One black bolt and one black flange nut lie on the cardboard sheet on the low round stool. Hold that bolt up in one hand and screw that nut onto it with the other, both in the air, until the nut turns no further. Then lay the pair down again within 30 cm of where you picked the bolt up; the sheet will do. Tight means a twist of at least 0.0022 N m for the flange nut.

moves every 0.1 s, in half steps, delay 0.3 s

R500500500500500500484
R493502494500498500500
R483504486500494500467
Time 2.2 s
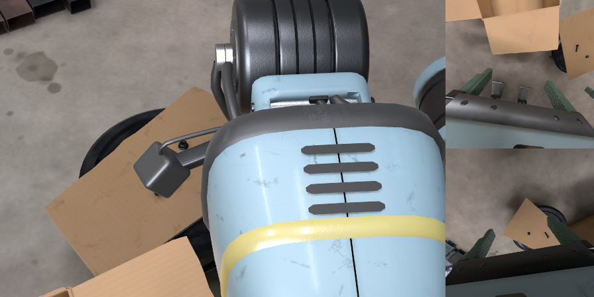C550 R516653413499600500507500400110e591587429 L512628328500600499493501600110e523577252

R465510473500486500500
R446516458500480500479
R433518447500474500500
R428518441500472500482
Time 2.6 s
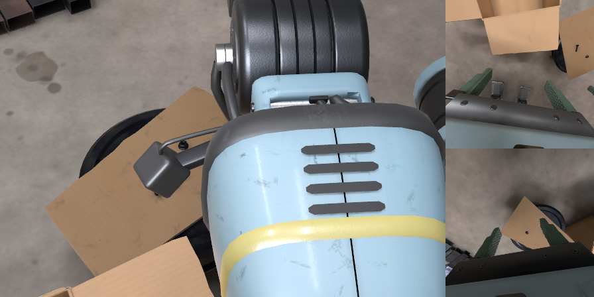C550 R514654411499600500511500401077e589588428 L512628328500600499493501600110e523577252

R426520441500472500500
R428520441498472500482
R440532450498478500500
R458552463500484500500
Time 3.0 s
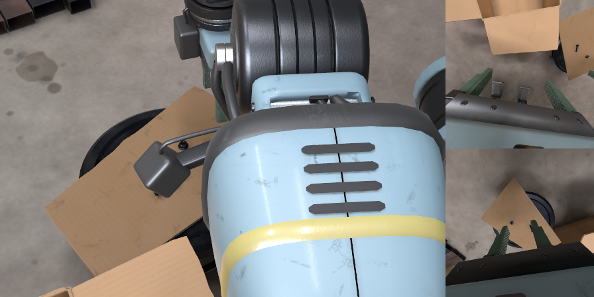C550 R499658399499600500530501405045e573592424 L512628328500600499493501600110e523577252

R477566478500490500500
R490570491
R499558498
R500538500
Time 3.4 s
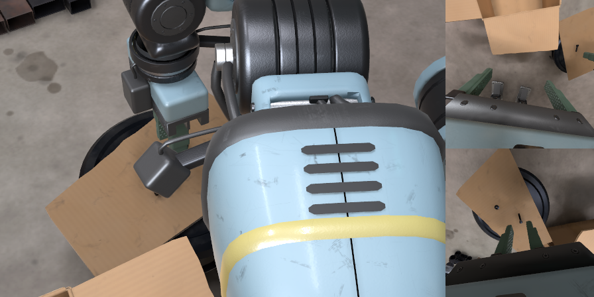C550 R487667390500600500544500410028e558594417 L512628328500600499493501600110e523576252

R500518500
R500506500
hold
hold
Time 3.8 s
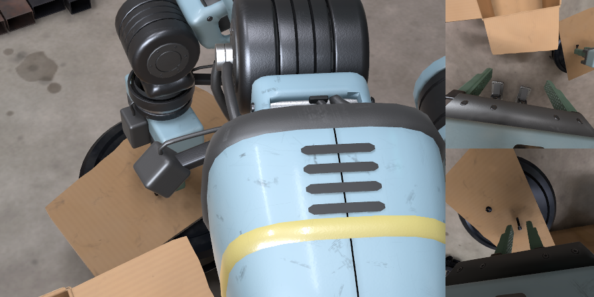C550 R487678389500600500544500410028e554595412 L512628328500600499493501600110e523577252

R500506502500500500497
R500512502500498500491
R500518502
R501522504500500500497
R501520504
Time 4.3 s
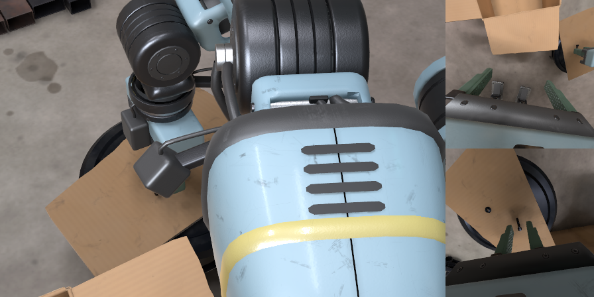C550 R487679390500600500544500410028e553595412 L512628328500600499493501600110e523577252

R500516502
R500512500
R500506498
hold
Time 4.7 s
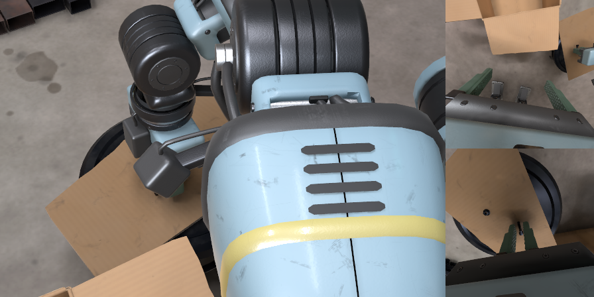C550 R487684390500600500545500411016e552595411 L512628328500600499493501600110e523577252

R498500500
R498500500500500500484
R500500500
hold
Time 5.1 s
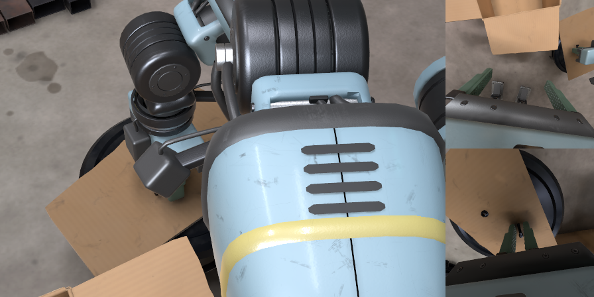C550 R487685390500600500545500411016e551595410 L512628328500600499493501600110e523577252

hold
hold
hold
R500486500 L496502501510504502495
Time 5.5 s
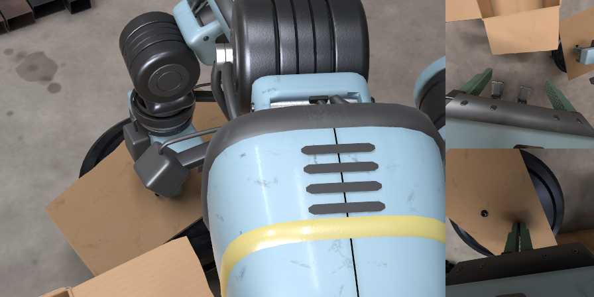C550 R487685390500600500545500411004e551595410 L512628328500600499493501600110e523577252

R500466500 L491506504523508506482
R500438502 L482510506541514510500
R500418502 L475512508556520514485
R501406494501496502500 L475512508564522516500e552490406
R505406487503490505500 L475510508566522516485e555490419
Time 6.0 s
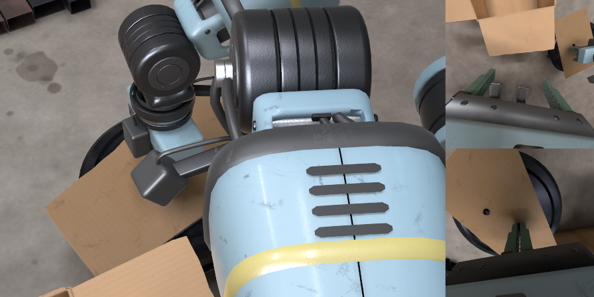C550 R487683390500600500545500411004e553595412 L512628328498600504495496600099e525577248

R509426473504480509500 L476506505558520516500e548492440
R511448464507472512500 L481504502550516514500e529488458
R513460456507470514500 L483502502547514511486
R512466460507472514500 L483502502539512509500
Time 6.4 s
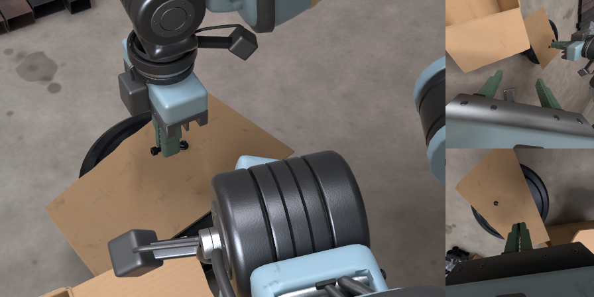C550 R487662389497600501548502412004e558594417 L506631330493586551514451586063e535575230

R510474465507474512500 L485502501531510509500e502494492
R510480467507476512500 L488504499527508509500e520514503
R508480467507478512500 L490504500527508507500e540534512
R508480467508478510500 L491502502527510507500e550544524
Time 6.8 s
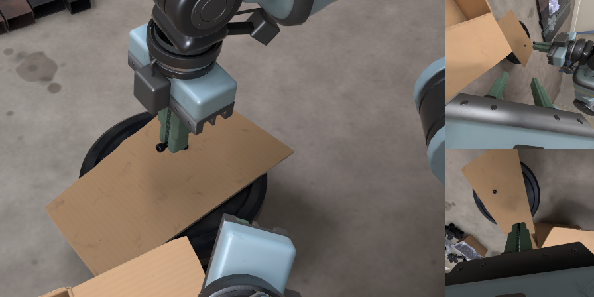C550 R489653381488599504563510423004e561594419 L503632331494566575527428564049e538572223

R509474463510474511500 L489502502533512510486e558554543
R514466452515466516500 L487502501540516512500e552560564
R518462445518462519500 L489502503547518511481e529552577
R518458434522458520500 L488500516549516512500e498538586
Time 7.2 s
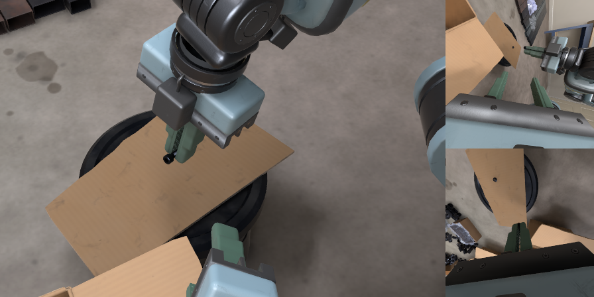C550 R492648373478597507576522439004e562594419 L500633331497545589536417543049e545578226

R519454429526454519500 L492500533544514513500e475526593
R517458440523460516500 L498500543529510509500e473514578
R512472460516474512500 L502500544511504505500e485506546
R507486479507486506500 L502502535
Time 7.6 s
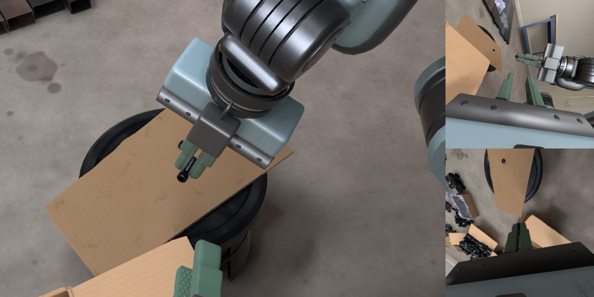C550 R495640360462592511586539466004e560595416 L497633332506513599546412509026e552589242

L502502525
R500500498500500500500 L501500513
hold
R500500500
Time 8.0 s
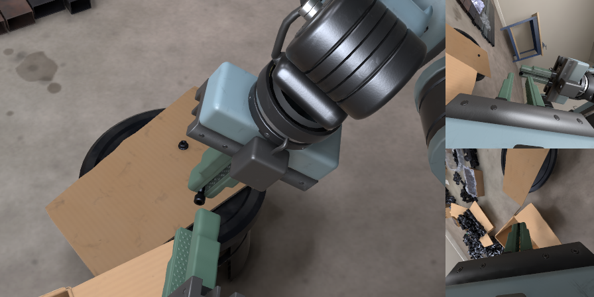C550 R498633351452586513586550491004e556595412 L497633341510500599550413494026e548591254

hold
L502500500500500500497
L501500504
L502498511500500500496
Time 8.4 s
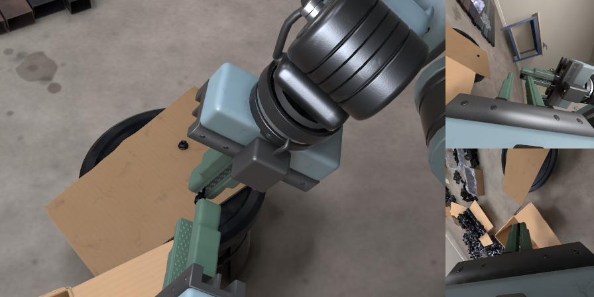C550 R498633351452586513586550491004e556595412 L497633343510500599550413495026e548591255

L502494517
L504494517
L503496513
hold
